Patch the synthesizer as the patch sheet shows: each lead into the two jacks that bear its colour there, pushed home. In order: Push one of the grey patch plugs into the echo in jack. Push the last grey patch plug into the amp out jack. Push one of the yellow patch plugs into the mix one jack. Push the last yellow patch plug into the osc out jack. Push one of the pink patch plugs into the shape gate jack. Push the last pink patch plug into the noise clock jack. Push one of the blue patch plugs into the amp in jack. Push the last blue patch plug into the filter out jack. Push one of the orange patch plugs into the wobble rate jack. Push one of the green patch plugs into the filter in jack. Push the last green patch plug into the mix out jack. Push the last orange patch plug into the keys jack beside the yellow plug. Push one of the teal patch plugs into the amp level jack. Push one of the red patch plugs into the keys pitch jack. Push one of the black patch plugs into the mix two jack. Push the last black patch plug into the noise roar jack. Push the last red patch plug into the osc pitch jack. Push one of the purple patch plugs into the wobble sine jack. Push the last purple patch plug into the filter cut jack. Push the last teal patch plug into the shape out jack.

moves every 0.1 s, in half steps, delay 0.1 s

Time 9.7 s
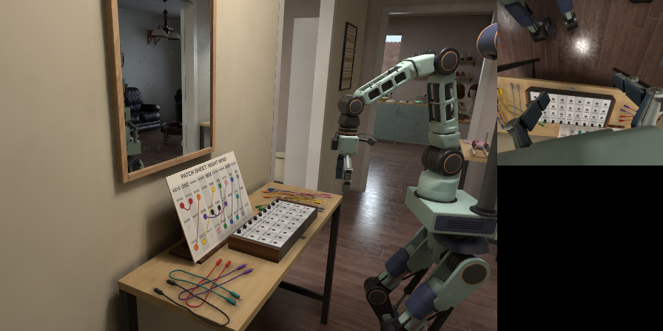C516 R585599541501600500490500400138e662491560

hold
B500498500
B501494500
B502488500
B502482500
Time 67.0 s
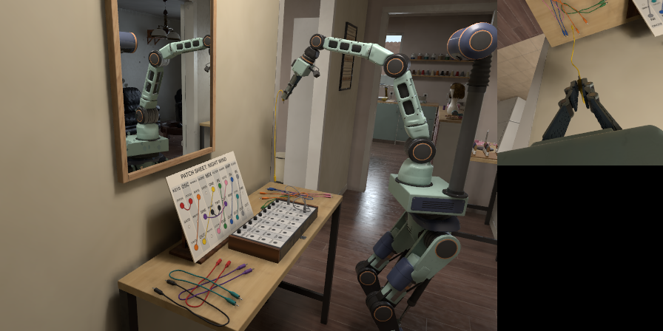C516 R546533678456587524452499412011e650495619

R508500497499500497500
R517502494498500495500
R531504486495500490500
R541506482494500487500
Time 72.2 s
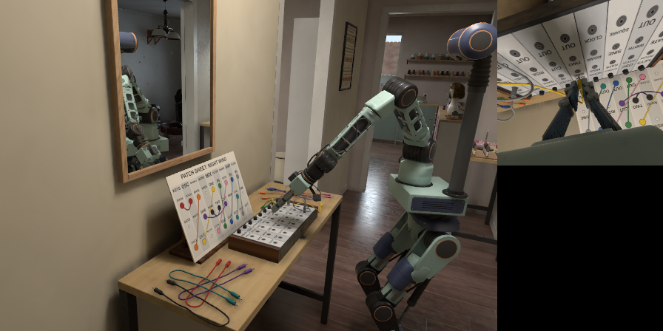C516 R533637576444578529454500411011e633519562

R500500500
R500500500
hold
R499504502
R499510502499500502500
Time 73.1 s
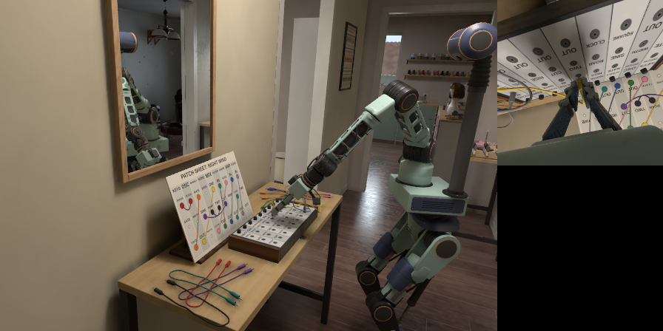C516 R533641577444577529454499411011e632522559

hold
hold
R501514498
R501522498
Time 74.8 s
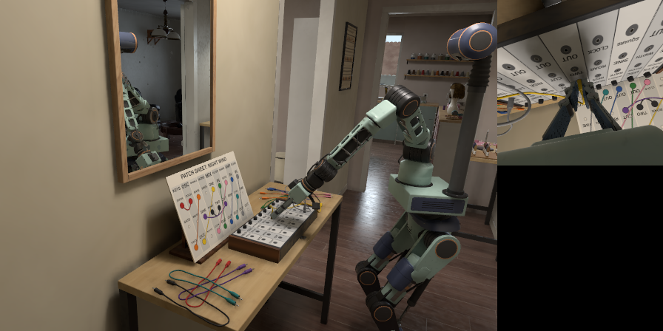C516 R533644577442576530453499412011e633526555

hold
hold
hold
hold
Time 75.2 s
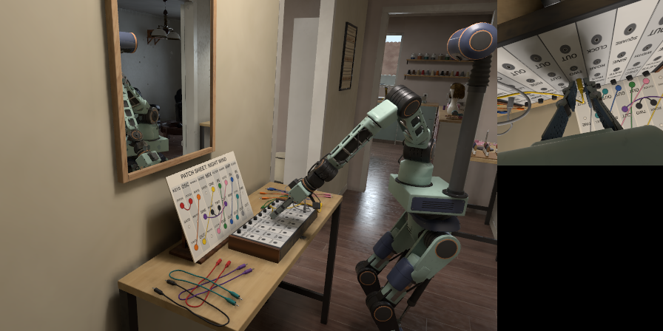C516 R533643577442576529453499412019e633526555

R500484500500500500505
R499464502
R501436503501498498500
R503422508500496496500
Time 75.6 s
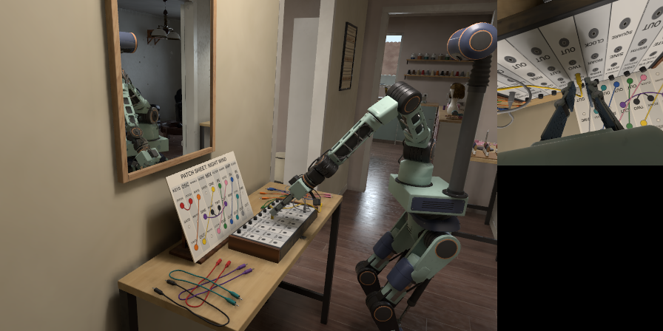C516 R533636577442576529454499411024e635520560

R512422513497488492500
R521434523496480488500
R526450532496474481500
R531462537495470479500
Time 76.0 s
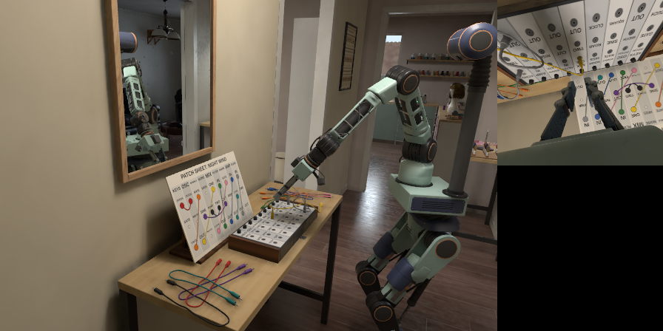C516 R537621581446582520466500406024e638505581

R534468541495468479500
R538470540495466479500
R538476540496466477500
R540482541499468476500
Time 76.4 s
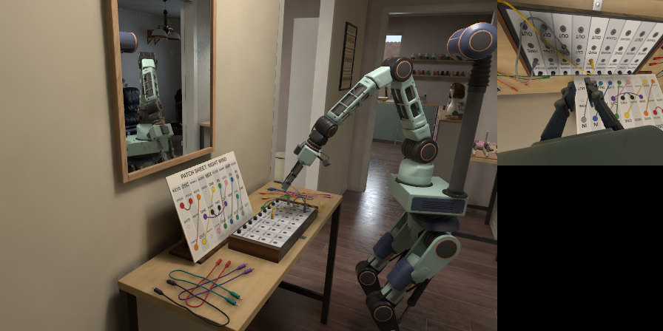C516 R545615590456590505491501400024e643498604

R538486540499468476500
R540488541500468477500
R540490541500466477500
R541494539502466477500
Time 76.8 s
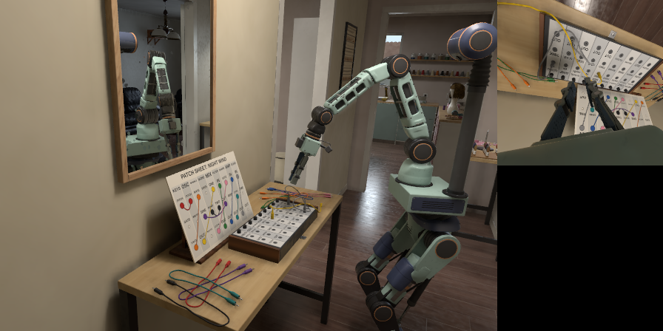C516 R553611599471596497515501401024e646496615

R541498539504468478500
R541502539506468479500
R541506539508468479500
R539508538508468479500
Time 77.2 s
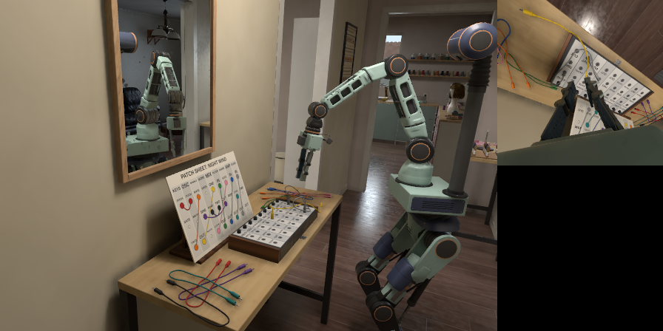C516 R562611607488599495539501408024e646497620

R540512537510468480500
R540516537512468481500
R540518537513468482500
R538520536513468482500
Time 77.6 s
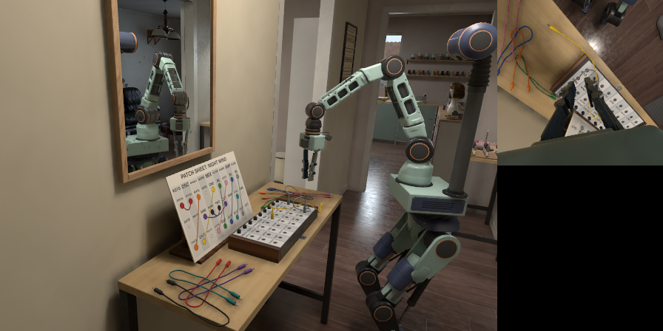C516 R571614615502600502560500420024e644498622

R538526534515468482500
R537530531517468483500
R536534529516466485500
R533536526516468487500
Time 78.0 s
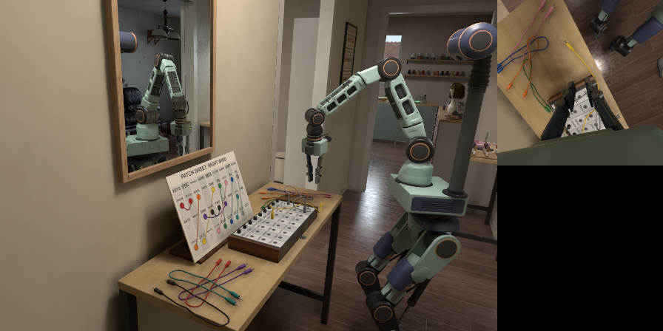C516 R579620622512598515578500438024e641500622

R534540524518468487500e481510499
R532542523520468488500
R526544521521468491500
R527550519520468493500
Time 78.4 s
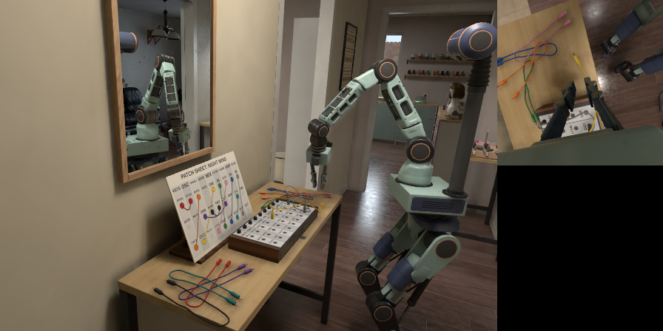C516 R586630628514594532591500458024e636502621

R525552514517470494500
R519550512515474493500
R512540507510482495500
R509528504505490498500
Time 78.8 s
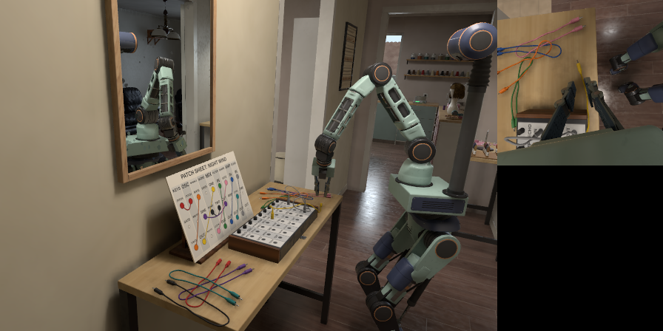C516 R590640630511589545597499477024e629506618

R503512503
hold
R500500500
hold
R500502500502500501500
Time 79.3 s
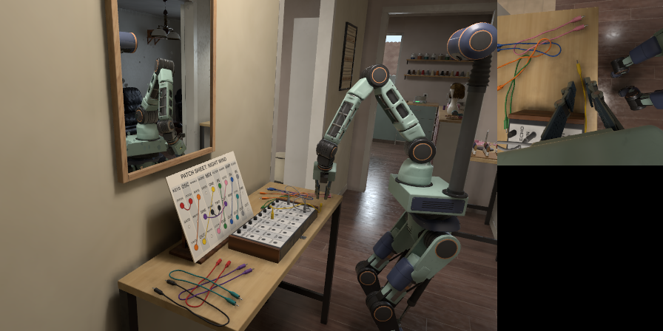C516 R590642631511588545598499478024e628507617

R503508510509500499500
R505518521514500497500
R509528531523500496500
R512536541530500494500
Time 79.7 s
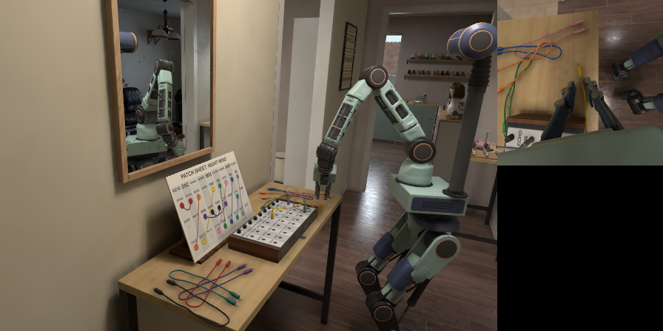C516 R591644634512585552598500478024e623511615

R510538540530500494500
R510536536526500495500
R507534522517500496500
R503532510
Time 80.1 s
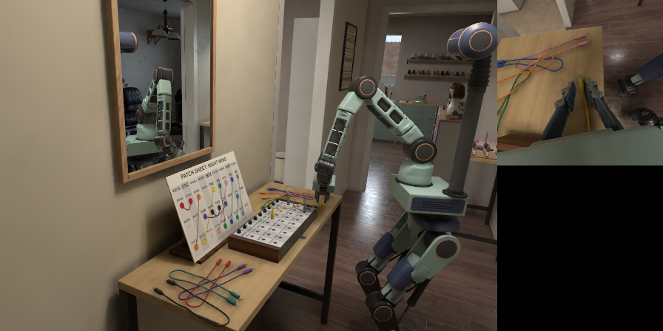C516 R593652642515572568598500478024e612522609

R501526503
R502518501
R500510500
R500508500500500500500
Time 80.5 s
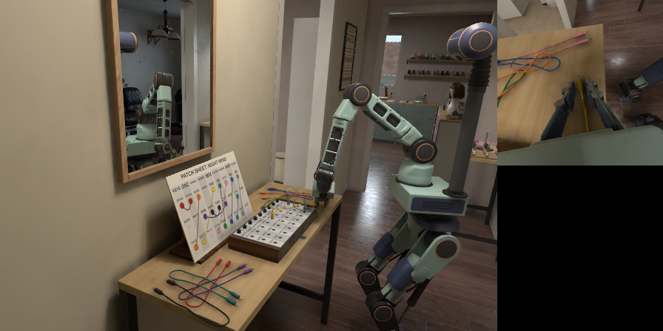C516 R594657642516570569598500478024e609525609

hold
hold
R500504500497500501490
R500502500497500501490
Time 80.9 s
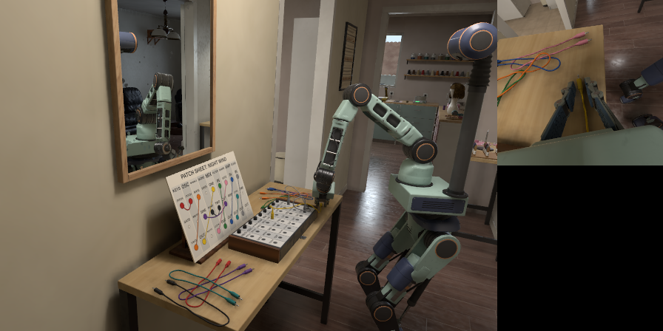C516 R594657642516570570598500478024e609525608

R500502500499500502490
R498500499499500502485
hold
hold
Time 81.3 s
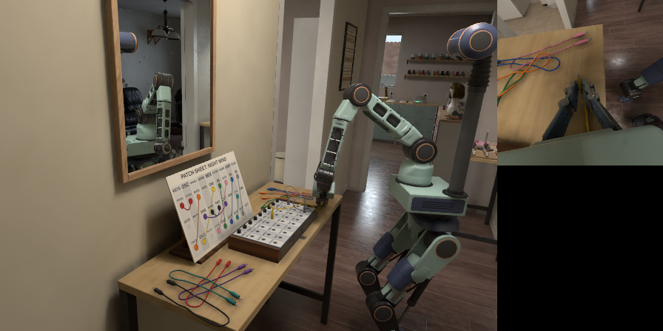C516 R593657642516570569598500478011e610525608

hold
R500484500
R499466497498502499500e520474514
R495446490493508502500
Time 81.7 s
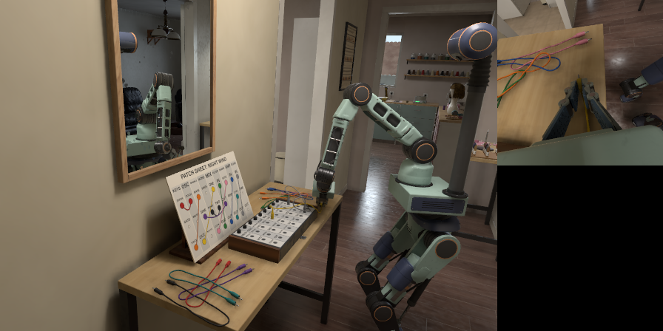C516 R593655642515571569598500478011e612522610

R487430482488516504500
R481422476483522506500
R479428471479528509500
R474430467477530510500
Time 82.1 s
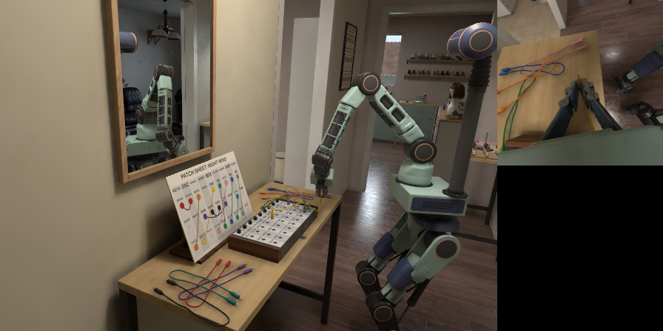C516 R591640638521578559594501466011e623511615

R474432462477530510500
R473436458479530511500
R471442453478530513500
R469446452479530516500
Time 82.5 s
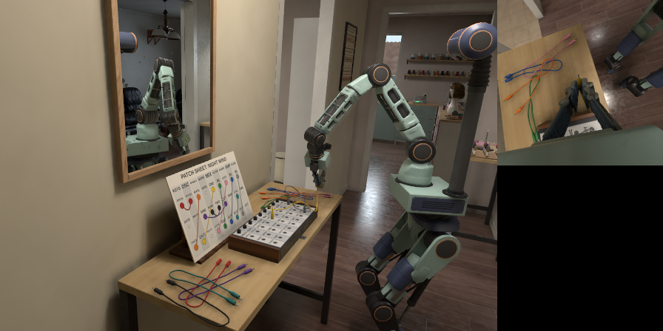C516 R585625629525589539583501445011e632504618

R470450450481528516500
R468454445481530516500
R466458442480530518500
R465464441482530519500
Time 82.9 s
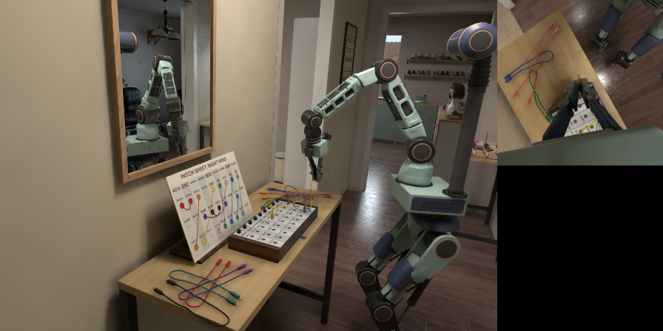C516 R578614617520596521569501428011e638501618

R465468440484528520500
R467474436486528520500
R465478435487530523500
R466482433487530523500
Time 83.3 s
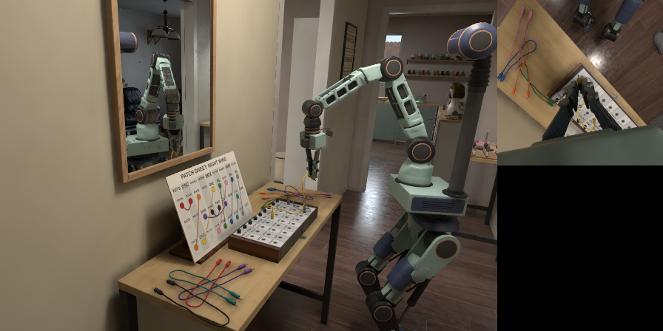C516 R571608604508599506551501414011e642498616

R466486433487528523500
R464492431489528524500
R465496429491528524500
R463500428492530527500
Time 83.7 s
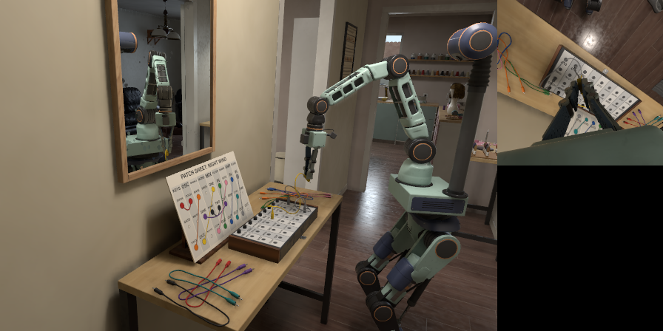C516 R563605589491600498531501405011e645497612

R464502431494530526500
R465508429496530526500
R463512428498528527500
R465516429499528525500
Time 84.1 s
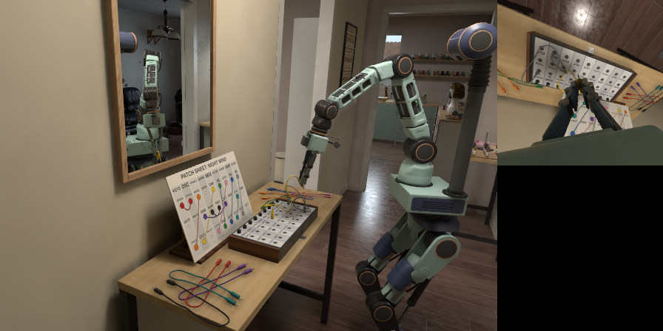C516 R555607573472596499508501400011e645497604

R465520429499530525500
R466526427501530526500
R467530430503528527500e479526421
R466532431504530527500e478536412
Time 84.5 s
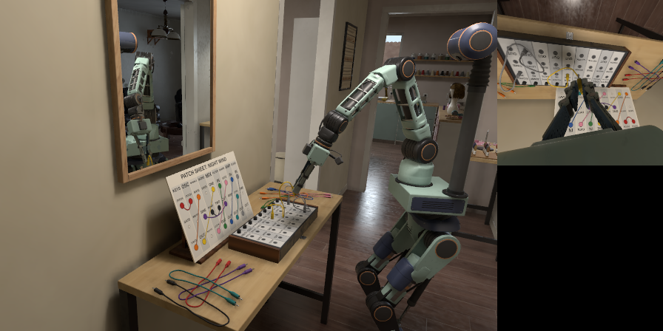C516 R548612558455589507486501401011e641501589

R466538431505530526500
R467544434507530526500
R470548439510528525500
R474552449508524523500
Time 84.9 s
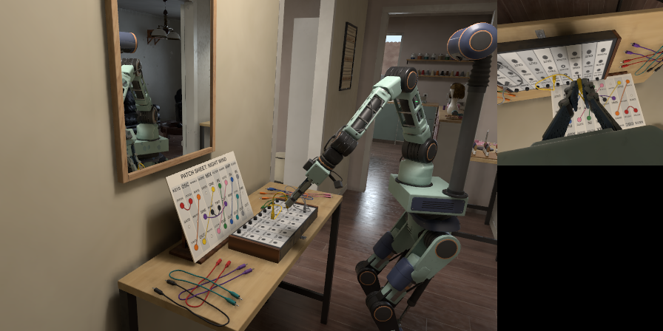C516 R541620543443579523464501407011e636514567

R480558462506520517500
R489558479505512510500
R495556492
R498542499
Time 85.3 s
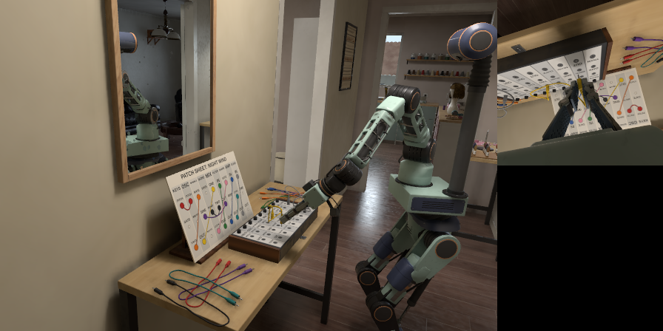C516 R538632536439571534453501412011e633527554

R499528502
hold
hold
hold
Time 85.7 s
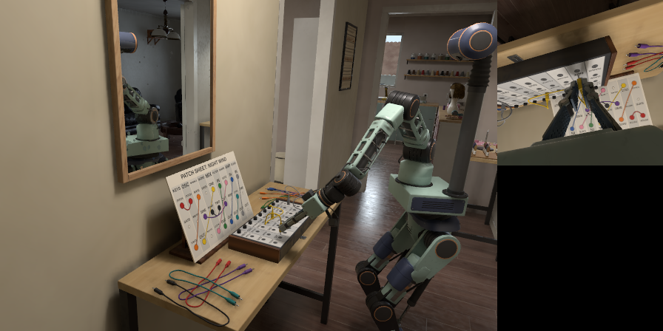C516 R537637536438571533453501412011e632529553

hold
R501506503497500501500
R500512504496500500500
R499512504
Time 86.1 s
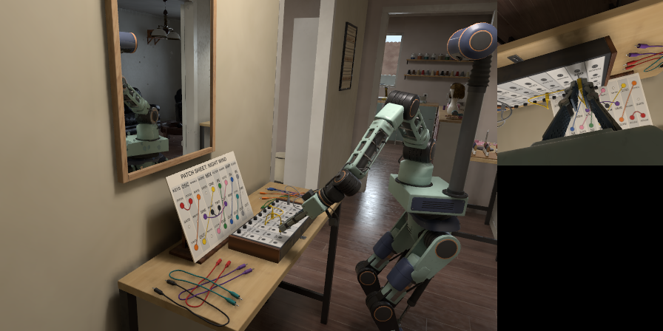C516 R538638536438572532453500412011e632529553

R499512502
R500514500
R500516500
R500512500
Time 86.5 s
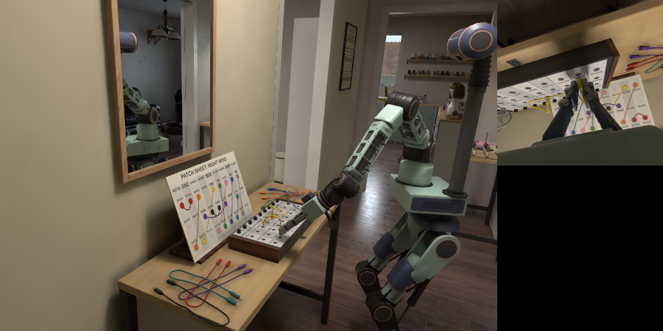C516 R537641536438572532453499412011e631530552

hold
hold
hold
R500512500
R500520500
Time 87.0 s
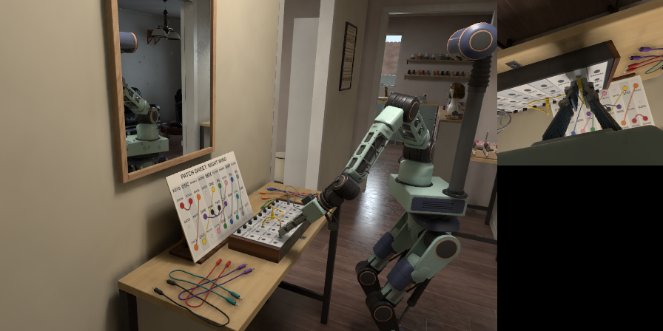C516 R537642536438572532453499412011e631531552

R500526500
R500530500
R503528499
hold
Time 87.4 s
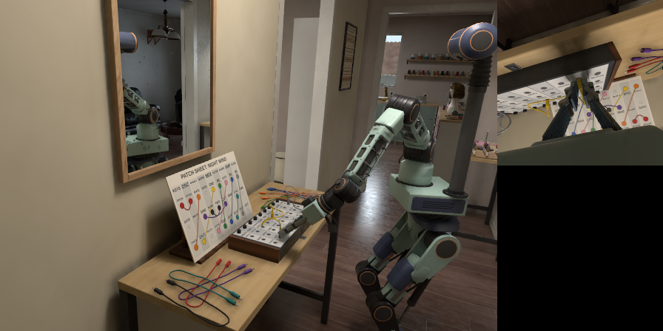C516 R537644536437570532453499412011e631533550

hold
R500510500499500497500
R500500500500500500500
R500498500
hold
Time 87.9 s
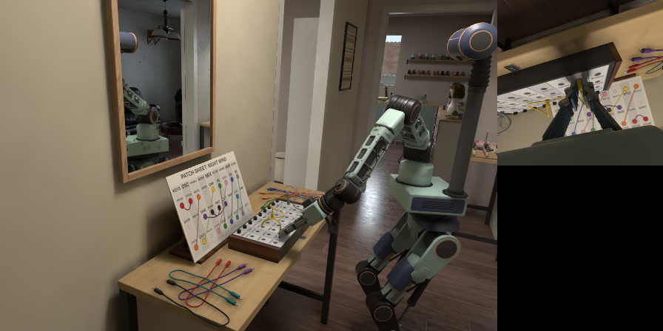C516 R537644536437570533453499412011e632532550

hold
R500498500500500500510
R500498500500500500508
hold
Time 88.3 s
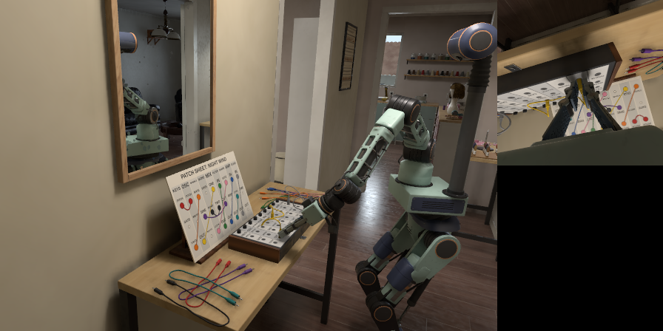C516 R537643536437570532453499412019e632532550

hold
hold
hold
R500482500500500500505
R501462503
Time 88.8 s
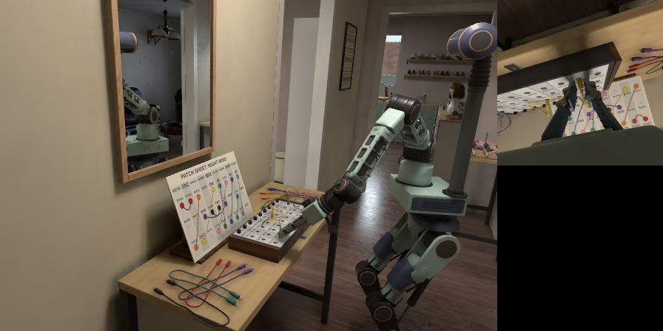C516 R537643536437570532453499412019e632531551

R503440508498500499500
R507424515497500497500
R515430538497498490500
R525448563496496483500
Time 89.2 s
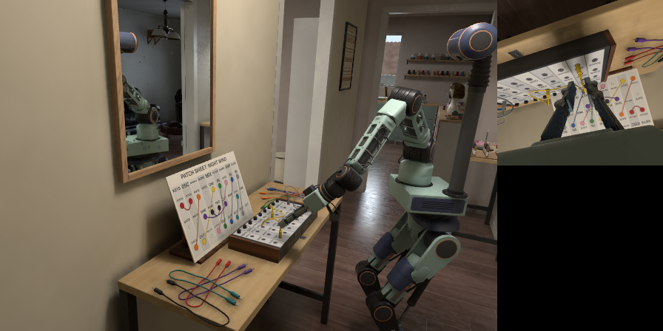C516 R539629539438572531454498411024e636520559

R532468585491496479500
R539478599488494476500
R542488604488494474500
R541492606489494472500
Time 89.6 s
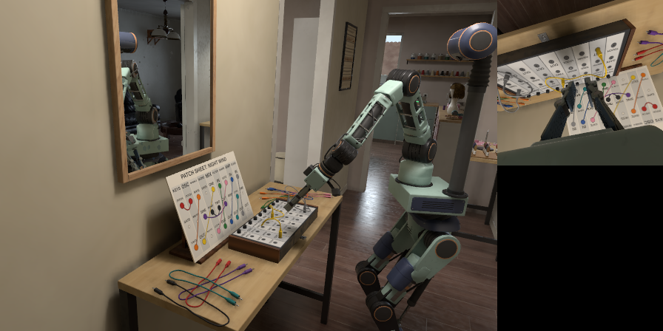C516 R546623558449583523458499409024e639506579

R542494604491494473500
R541494606491494473500
R542496604489494472500
R541498606489494472500
